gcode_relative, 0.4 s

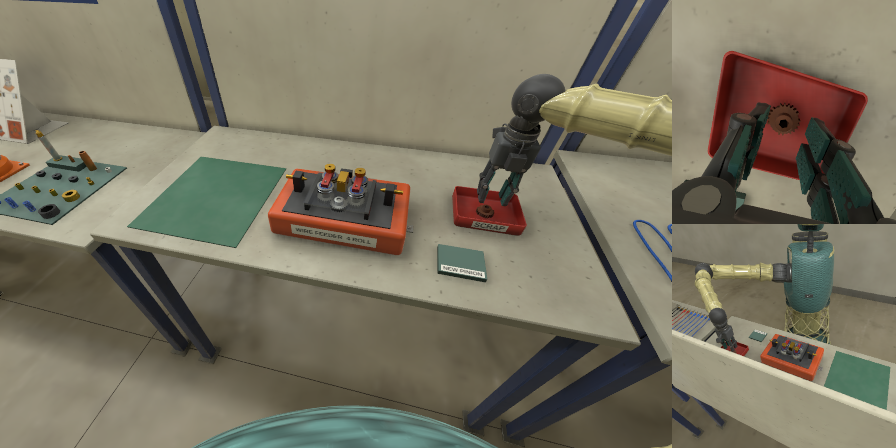R 661 -474 71, 0 0 -100, -35 -94 0, 40. Base. Head -7 44. Camera 132 -12 532, 71 -9 -70, -13 -99 0

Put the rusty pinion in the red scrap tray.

G91 G1 X0.0 Y0.4 Z83.4 A-0.1 B0.0 C0.0 S110.0
